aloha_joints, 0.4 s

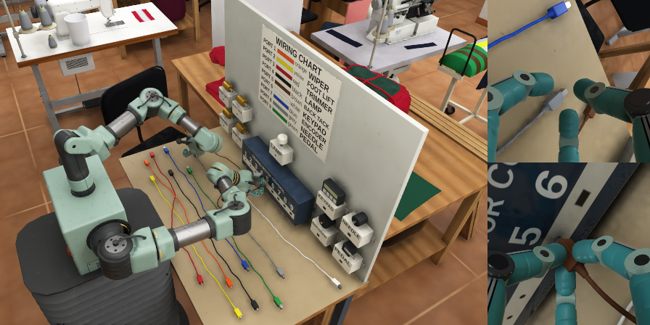R joints 86 7 -103 87 60 -90 -57, 669 21 77, 79 -3 -62, -62 1 -79, 9, tips 0 -11 145, 13 5 143, -13 4 143. L joints 101 30 -122 93 134 -143 31, 510 362 101, -8 77 -63, -7 63 78, 24, tips 0 14 146, 20 -11 146, -20 -12 146. Torso joints 300. Base. Camera -12 -950 1287, 39 63 -68, 86 -51 2
[1.761, 0.519, -2.127, 1.616, 2.333, -2.487, 0.545, 0.17, 0.000, 0.014, 0.146, 0.020, -0.011, 0.146, -0.020, -0.012, 0.146, 1.506, 0.125, -1.806, 1.513, 1.041, -1.574, -1.003, 0.07, 0.000, -0.011, 0.145, 0.013, 0.005, 0.143, -0.013, 0.004, 0.143, 0.300, 0.000, 0.000, 0.000]

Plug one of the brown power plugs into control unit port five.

[1.757, 0.517, -2.125, 1.609, 2.332, -2.488, 0.540, 0.17, 0.000, 0.014, 0.147, 0.021, -0.011, 0.146, -0.021, -0.011, 0.145, 1.504, 0.123, -1.807, 1.498, 1.034, -1.560, -1.014, 0.00, 0.000, -0.006, 0.150, -0.012, 0.000, 0.129, 0.012, 0.000, 0.129, 0.300, 0.000, 0.000, 0.000]
